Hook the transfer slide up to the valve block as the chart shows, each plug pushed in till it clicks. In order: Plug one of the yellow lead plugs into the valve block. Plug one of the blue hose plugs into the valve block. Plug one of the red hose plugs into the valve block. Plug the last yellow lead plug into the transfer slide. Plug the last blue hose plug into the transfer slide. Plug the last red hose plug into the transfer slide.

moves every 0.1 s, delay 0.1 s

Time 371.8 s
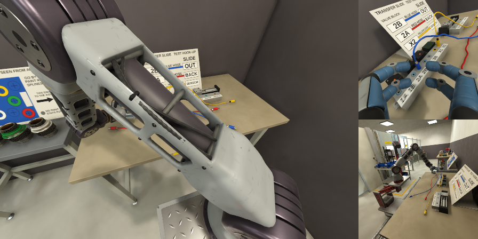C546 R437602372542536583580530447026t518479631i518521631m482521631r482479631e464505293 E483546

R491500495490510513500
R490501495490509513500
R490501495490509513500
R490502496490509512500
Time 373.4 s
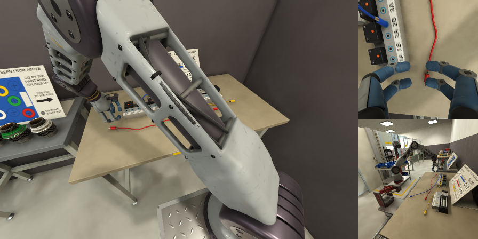C546 R417609360519595524517521404026t518479631i518521631m482521631r482479631e474500301 E483546

R491518495489509511500
R495521497489509509500
R499521498491508507500
R500513499495505504500
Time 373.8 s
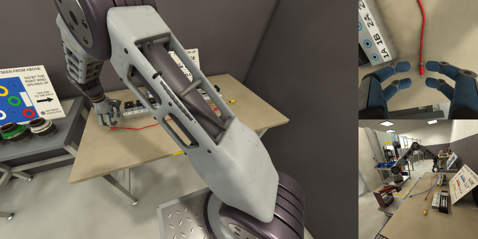C546 R412617357503600505499505400026t518479631i518521631m482521631r482479631e474503306 E483546

hold
hold
hold
R501512499500497500500
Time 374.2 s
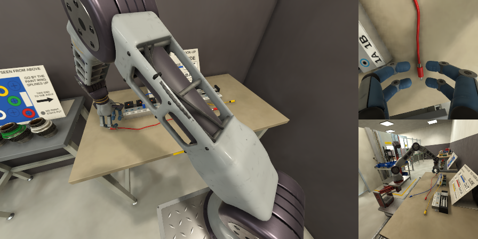C546 R412620357500600500494500400026t518479631i518521631m482521631r482479631e474504308 E483546

R502524497500494500500
R501527498500494500500
R500521499500496500500
R500518500500498500500
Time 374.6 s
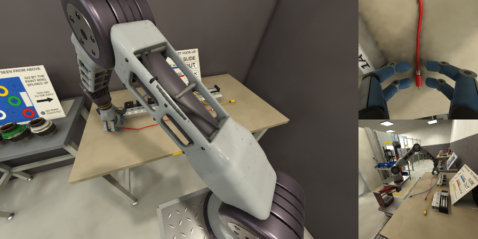C546 R412629356500600500501500400026t518479631i518521631m482521631r482479631e472508309 E483546

R500513500500499500500
R500507500
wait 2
Rt500503500i500497500m500497500r500503500
Rt500504500i500496500m500495500r500505500
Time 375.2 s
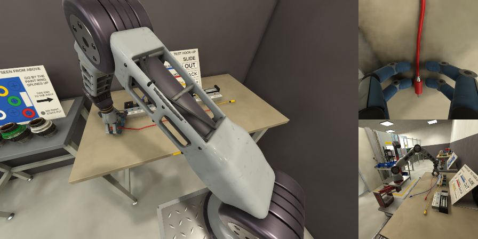C546 R412633356500600500503500400026t518479630i518521630m482521630r482479630e470510310 E483546

hold
Rt500503501i500496501m500496501r500504501
Rt500502501i500496501m500496501r500504501
Rt500502501i500496501m500496501r500504501
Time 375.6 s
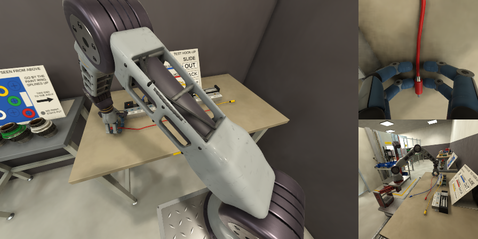C546 R412633356500600500503500400018t518483630i518517630m482516630r482484630e470510310 E483546

Rt500503500i500495500m500495500r500505500
Rt500504500i500495500m500501500r500499500
Rt500504500i500495500m500501500r500499500
Rt500504500i500495500
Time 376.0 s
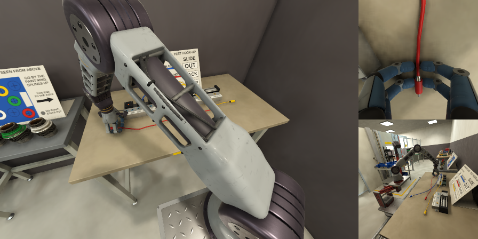C546 R412633356500600500503500400008t518487630i518511630m482515630r482486631e471510310 E483546

Rt500503500i500496500
Rt500503500i500496500
Rt500504500i500495500
hold
Rt500499500i500499500m500499500r500501500
Rt500508494i500486491m500486492r500515492
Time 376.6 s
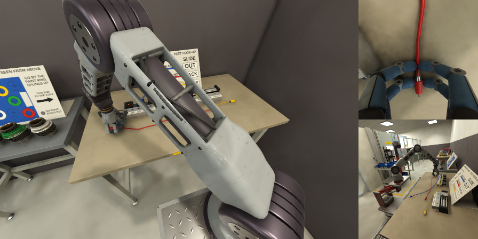C546 R412633356500600500503500400002t518490631i518508631m482515631r482485631e470510310 E483546

Rt500516487i500475480m500474482r500526481
Rt500522482i500469471m500468473r500532473
Ri500470473m500470476r500531475
Rt500521485m500471478
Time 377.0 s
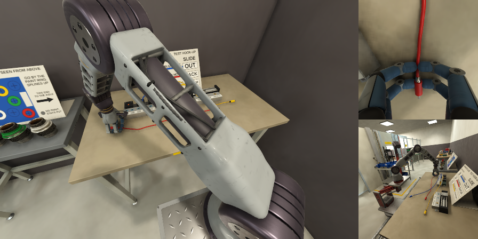C546 R412633356500600500503500400000t518491629i518507628m482512628r482487628e470511310 E483546

Ri500470475r500530477
hold
Rt501520485
R500494500500499500500
R500482500501498499500
R500473501504495497500
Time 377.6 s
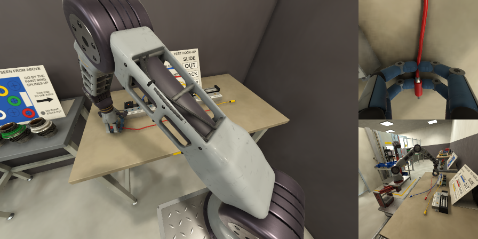C546 R412631356500600500504500400000t519492628i518507628m482511627r482487628e471510310 E483546

R501471502508491494500t499519486
R502473504510488491500
R503476505511488490500
R505480507511489489500
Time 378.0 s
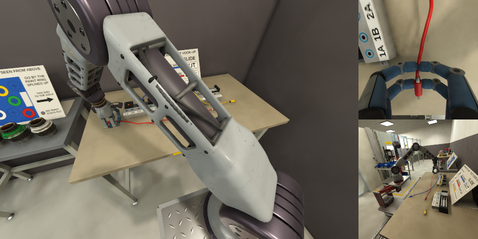C546 R413620358509599512518511402000t519492628i518507629m482511627r482487628e472505305 E483546

R507483508511489488500t499520485r500531477
R508486509511490487500m500471479
R508488509511490487500
R509491510511491487500
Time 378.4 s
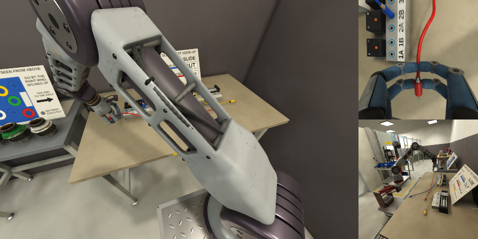C546 R416612362523593530536521409000t518493628i518505628m482512627r482488628e471503300 E483546

R509492510511491487500t501519486
R508493509511491486500
R509493509511492486500
R508495508511492486500
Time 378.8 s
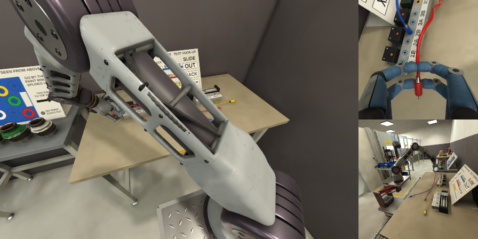C546 R420609366533582546551525418000t518493628i518505628m482512627r482488628e468504298 E483546

R508495508510492486500r500531476
R508497508510492486500
R508496509511491487500i500471474
R508496508511491486500
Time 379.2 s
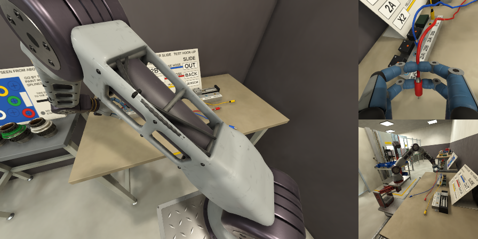C546 R425606371542564564568525431000t519493628i518505629m482512627r482488628e465506296 E483546

R509497509511492486500
R508497509511492486500
R508497510511492486500
R508498510511491487500
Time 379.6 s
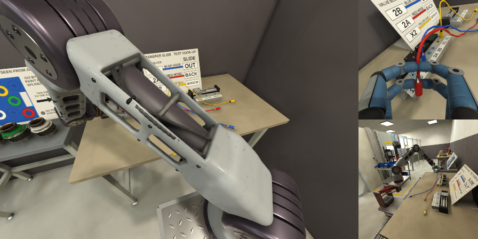C546 R428603375544544578580519444000t519493628i518506629m482512627r482488628e462509295 E483546

R509499511510491487500
R509498512510491486500
R509500515511491486500
R510502518511491487500
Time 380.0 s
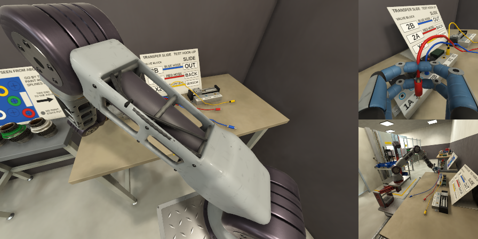C546 R432602381539522589590509458000t519493628i518506629m482512627r482488628e460513297 E483546

R511504523511492488500
R510505524509494491500
R508506524505497495500
R506504517
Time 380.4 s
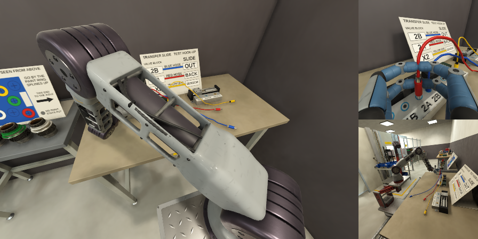C546 R435603389533505594595501467000t519493628i518506629m482512627r482488628e459519304 E483546

R503502508
hold
hold
hold
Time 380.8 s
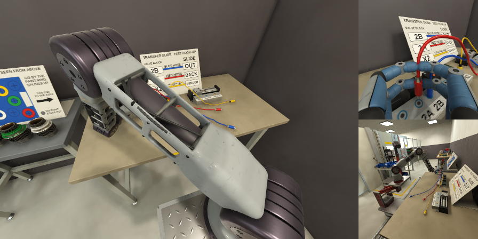C546 R437604394532503595595500468000t519493628i518506629m482512627r482488628e460521307 E483546

hold
hold
R500504500501500500500
R500508500502500500500
